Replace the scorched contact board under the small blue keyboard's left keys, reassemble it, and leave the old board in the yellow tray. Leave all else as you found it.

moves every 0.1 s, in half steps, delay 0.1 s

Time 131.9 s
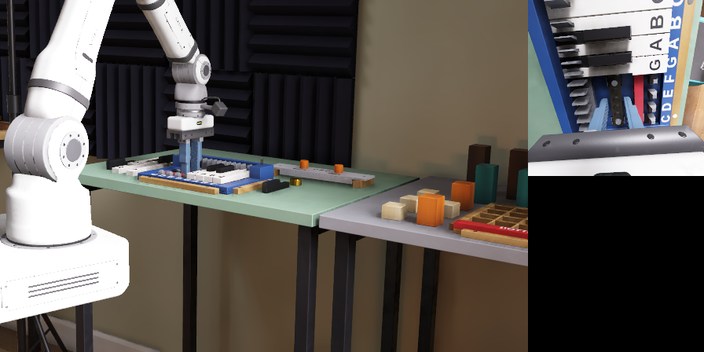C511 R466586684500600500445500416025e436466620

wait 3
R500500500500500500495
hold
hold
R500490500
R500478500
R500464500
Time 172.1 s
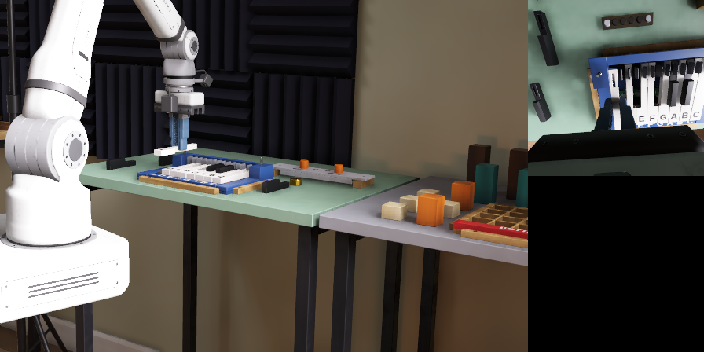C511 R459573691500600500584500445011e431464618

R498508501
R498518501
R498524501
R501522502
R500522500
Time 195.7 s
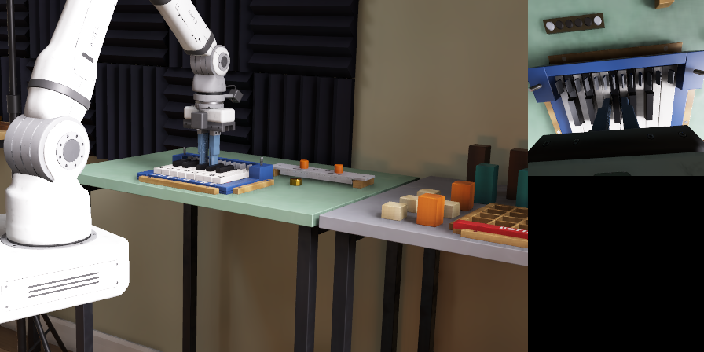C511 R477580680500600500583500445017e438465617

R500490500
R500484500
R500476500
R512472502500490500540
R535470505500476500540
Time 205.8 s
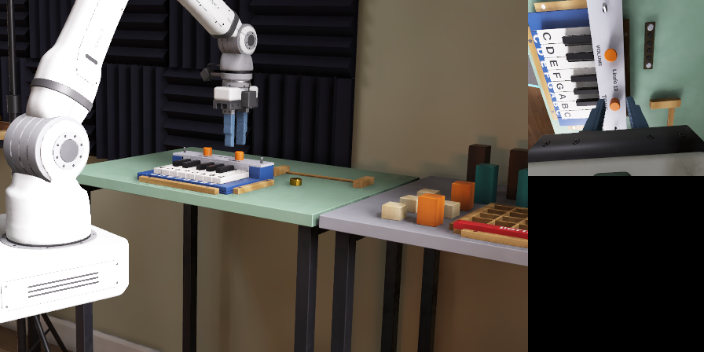C511 R494569686500600500552500586034e444467619

R582502469500490500500
R582508469500492500500
R581514470500492500500
R577520471500492500500
R571528474499492498500
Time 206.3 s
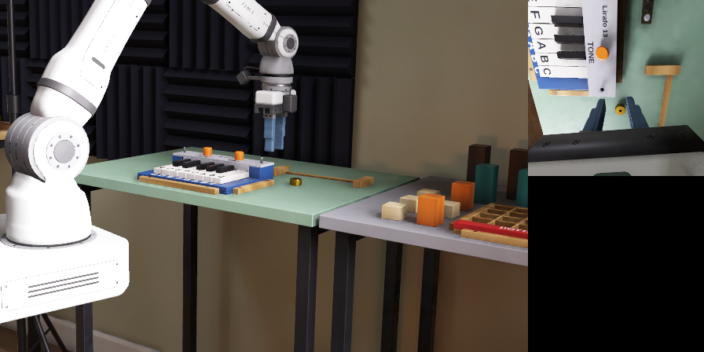C511 R516570677499600500544500590034e454471618

R554530479499494498500
R536526487500496500500
R517514495
hold
hold
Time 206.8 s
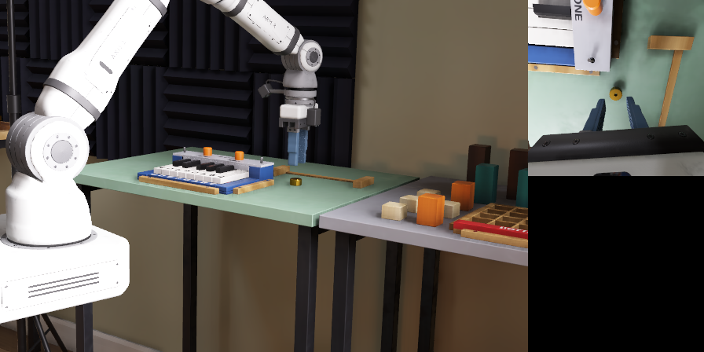C511 R527576673499600500541500591034e463476620

hold
hold
R500512500499500498500
R499526498
R500536500
R500538500
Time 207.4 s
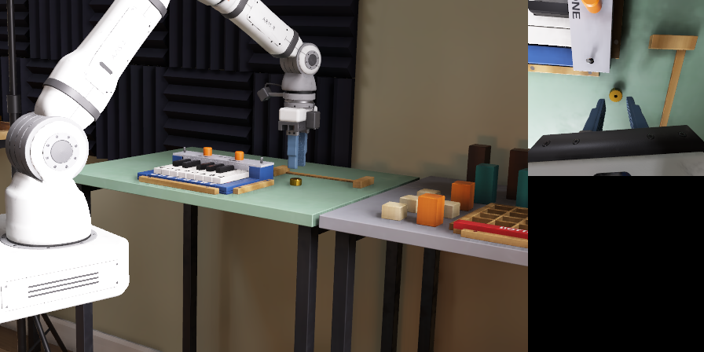C511 R526579673500600500541500591034e463477620

R500534500
R500526500
R500514500
R499508498
hold
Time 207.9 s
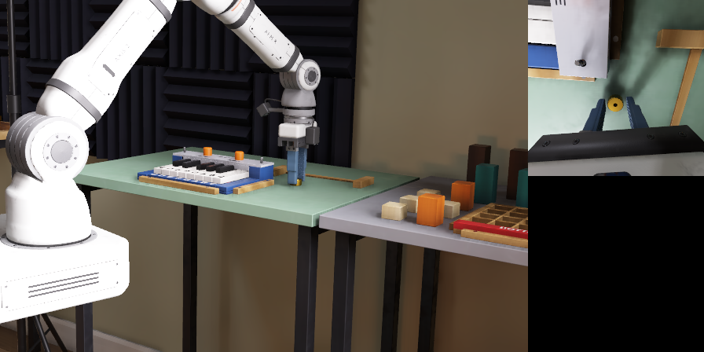C511 R526587673500600500541500591034e466479622

hold
R500498500500500500480
hold
R500500500
hold
hold
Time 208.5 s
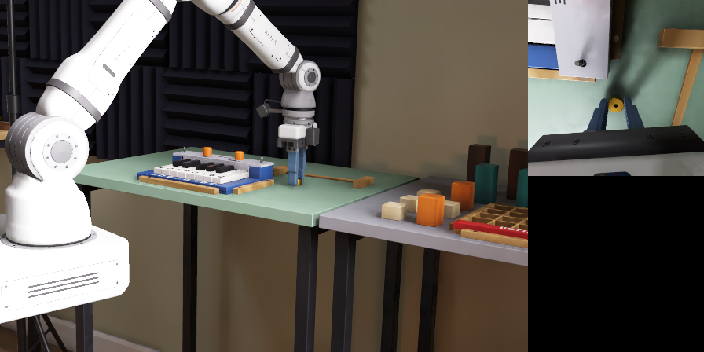C511 R526587673500600500541500591025e466479622

hold
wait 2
R500490500
R498476501
R494454501500498500500
R485440500500496500500
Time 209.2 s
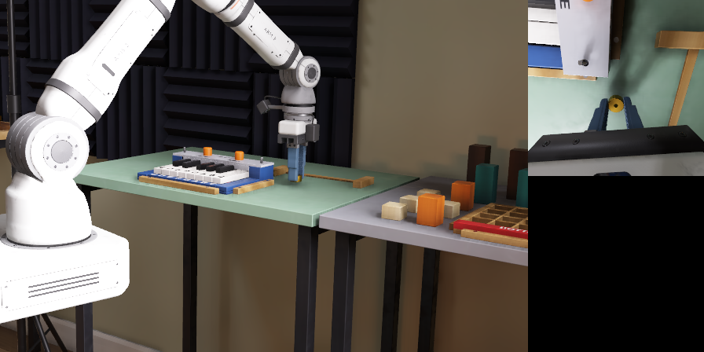C511 R526584673500600500540500591025e465479622

R468432501500492500500
R451430502500488500500
R440436502500484500500
R437448501500484500500
R444470502501486502500
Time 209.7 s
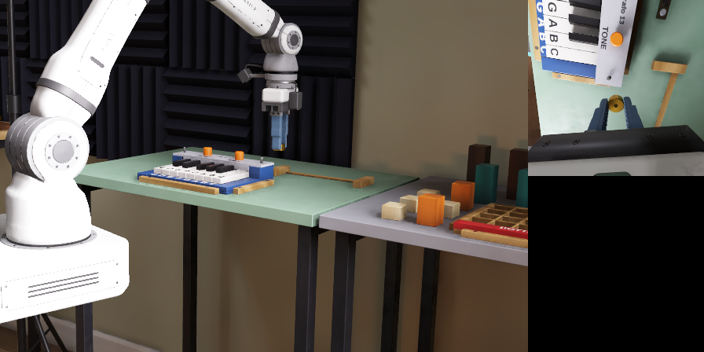C511 R515567674501600500531500595025e454470616

R457486501501490502500
R477496501500494500500
hold
hold
hold
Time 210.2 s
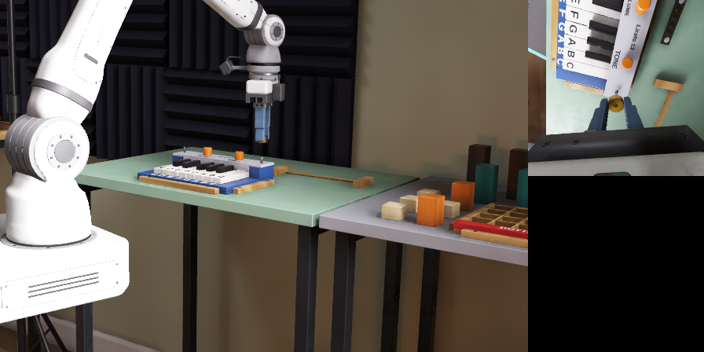C511 R507564674501600500524500597025e448466613

R500512500
R500526500
R501536502499500503500
R500538500
R502534499
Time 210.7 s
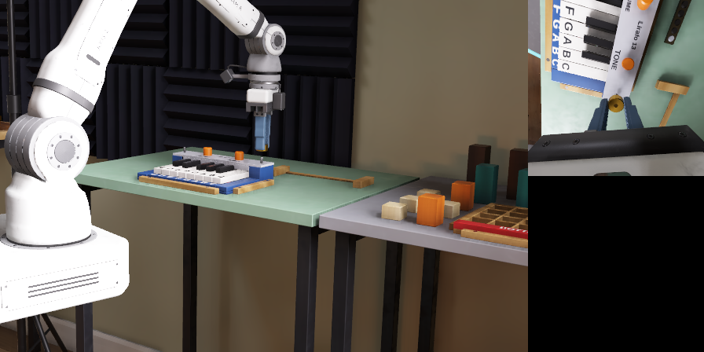C511 R507570674499600500525500597025e449468615

R500526500
R500518500
R500510500
hold
hold
R501504502502546499500
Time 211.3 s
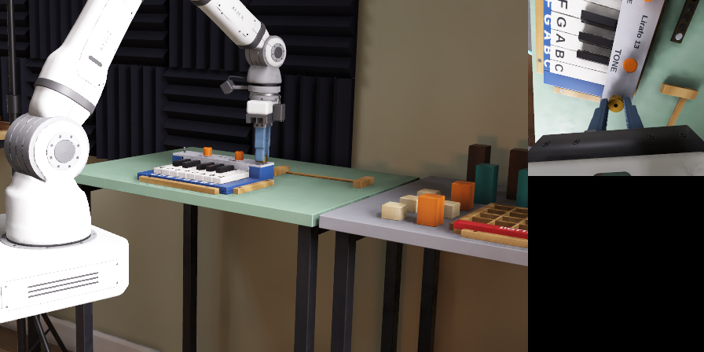C511 R507575674499600500525501597025e451469617

R501504502499592498500
R501504502499612498500
R501504502499614498500
R501504502499614498500
R501504502499614498500
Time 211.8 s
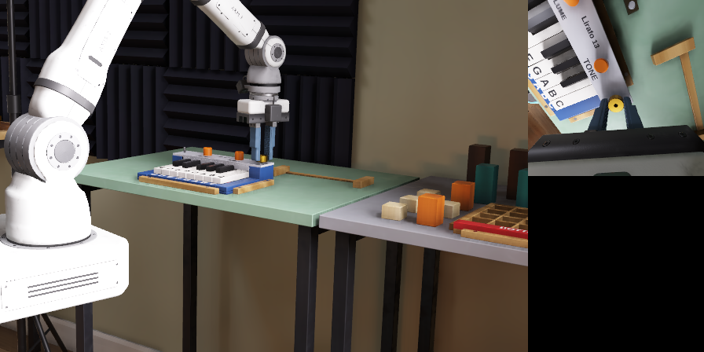C511 R507575674500600500584500555025e451469616

R503504501499614498500
R503504501499614498500
R503504501499614498500
R503504501499614498500
R503504501499614498500
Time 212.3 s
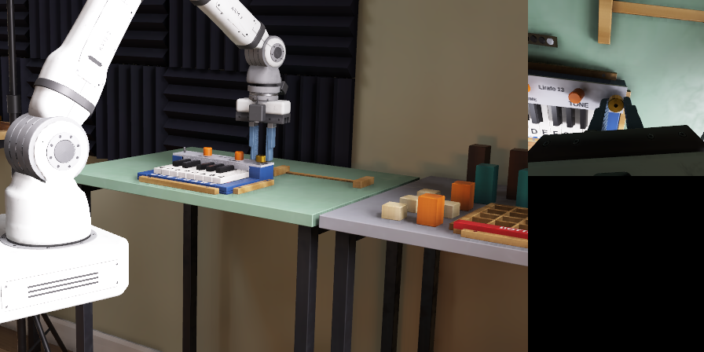C511 R507575674499600500590501455025e451469616

R503504501499614498500
R503504501499614498500
R504504500499614498500
R504502500498614496500
R504502500498614496500
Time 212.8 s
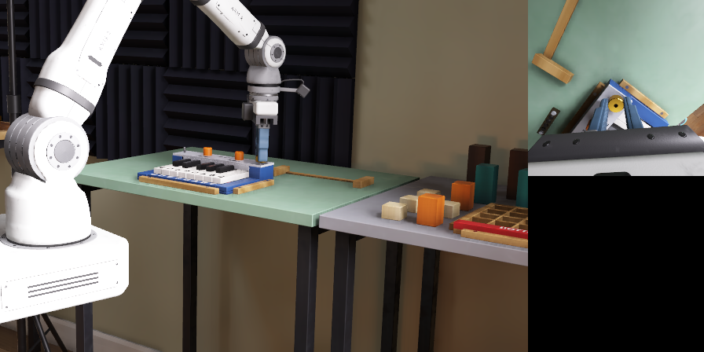C511 R507575674499600501506501400024e451469616

R504502500499614498500
R504502500497614499500
R504502500497614499500
R504502498499614498500
R504502498499614498500
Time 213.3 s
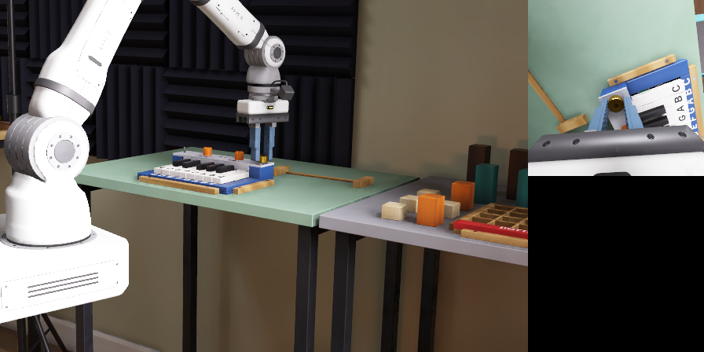C511 R507575674500600500423500436024e451469616

R502502499497614499500
R502502499497614499500
R502504499499606498510
R502502499499568498507
hold
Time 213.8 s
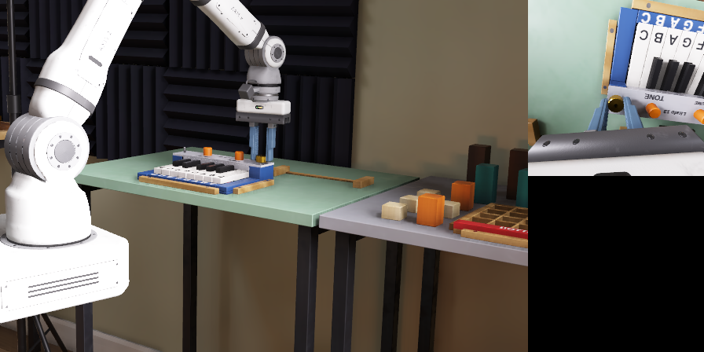C511 R507575674500600500409500542024e451469616

hold
R500500500500494500500
R500500500500452500500
R500500500500406500500
R500498500501384502500
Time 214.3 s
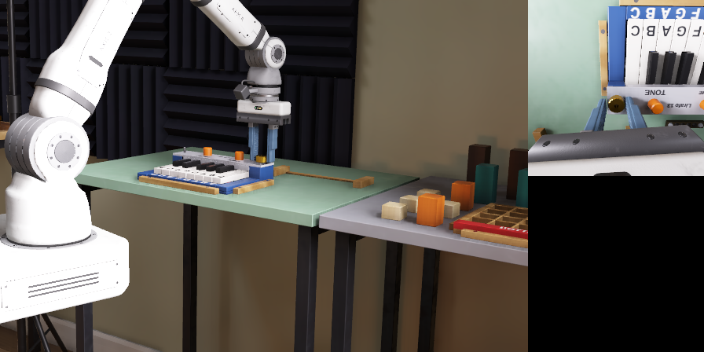C511 R507575674500600500408500539031e452469617

R500498500501380502500
R500500500501378502500
R500500500500378500500
R500500500500380500500
R500500500501380502500
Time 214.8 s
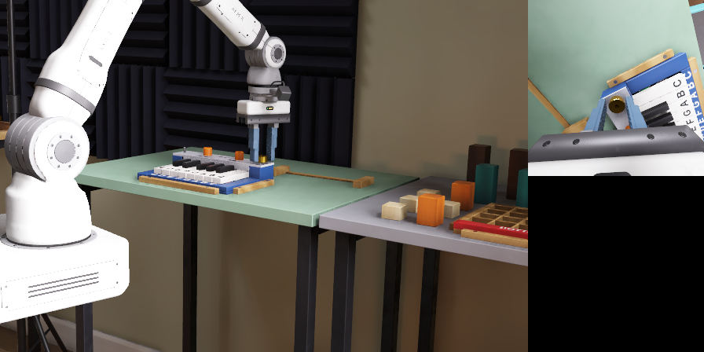C511 R507575674500600500424500435031e451469617

R499500498501378502500
R499500498501378502500
R500500500501380502500
R500500500500380500500
R500500500500380500500
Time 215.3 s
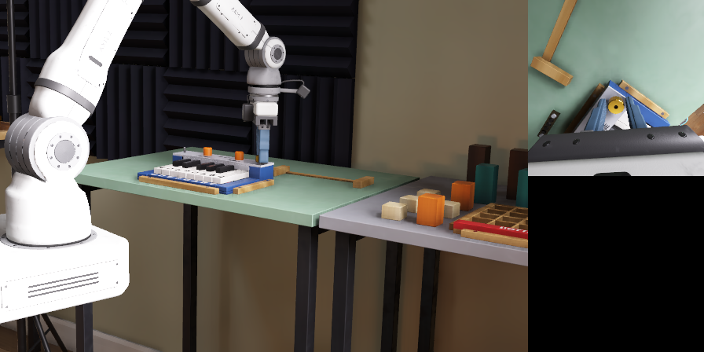C511 R507575674500600500525500403031e451469617

R498498501501380502500
R500500500501380502500
R500500500500378500500
R500498500500378500500
R500498500501380502500
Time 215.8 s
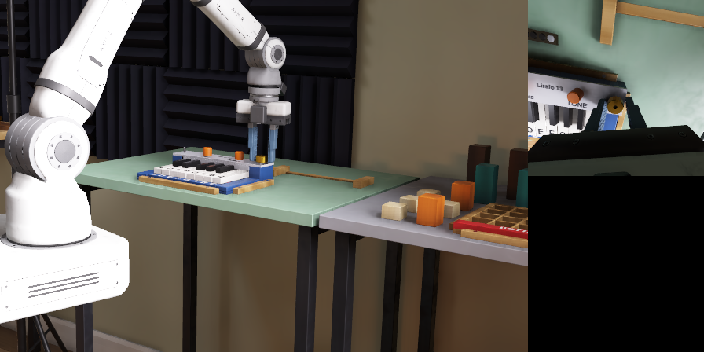C511 R507575674500600500598500481031e451469617

R500500500501380502500
R500500500500380500500
R500500500500378500500
R499500498501378502500
R500500500501380502500
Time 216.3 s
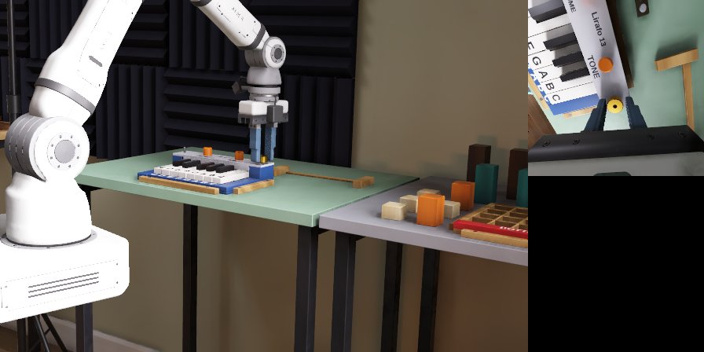C511 R507575674500600500560500580031e451469617

R500500500501380502500
R500500500500380500500
R500500500502388499500
R500498500503428501500
hold
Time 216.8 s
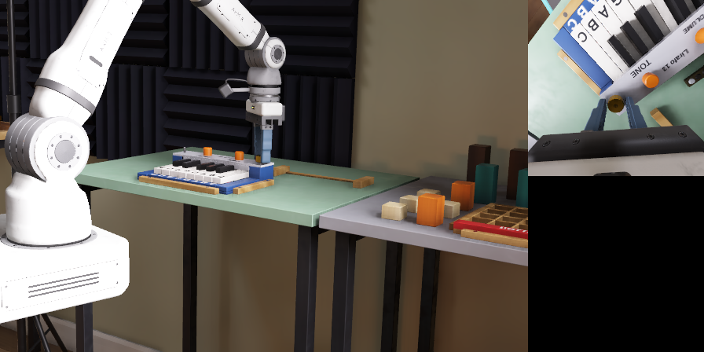C511 R507575674500600500456500590031e451469617

R500500500500496500500
hold
R499500498500508500488
R500500500500550500500
R500500500499596498500
